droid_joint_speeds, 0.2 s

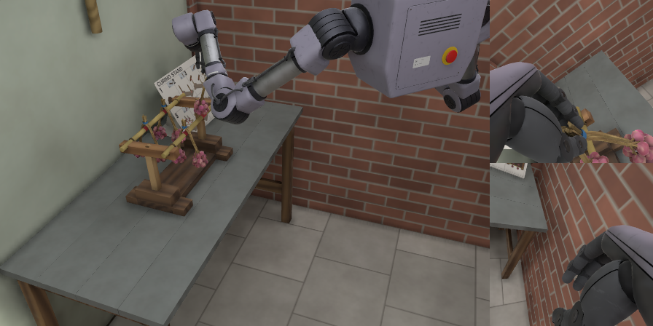R joints 5 20 121 21 -88 7, 480 -330 360, -1 2 -100, 100 9 -1, 30, tips 15 24 124, 22 69 125, 5 69 125, -13 70 122, -33 70 110. L joints 28 40 102 65 -94 -26, 543 389 459, 1 -3 -100, -73 68 -3, 9, tips 16 -34 124, 21 -57 126, 5 -58 125, -11 -52 122, -29 -53 109. Torso joints 636. Base. Camera -942 856 1121, 77 -30 -56, -39 -92 -3

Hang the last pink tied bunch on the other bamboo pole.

[0.00, -0.01, 0.00, 0.00, 0.00, 0.00, 0.69, 0.000, 0.000, 0.000, 0.000, 0.000, 0.000, 0.000, 0.000, 0.000, 0.000, 0.000, 0.000, 0.000, 0.000, 0.000, 0.59, -0.35, -0.85, -0.38, -0.08, -0.44, 1.00, 0.000, 0.000, 0.000, 0.000, 0.000, 0.000, 0.000, 0.000, 0.000, 0.000, 0.000, 0.000, 0.000, 0.000, 0.000, 0.000, 0.000, 0.000, 0.00]
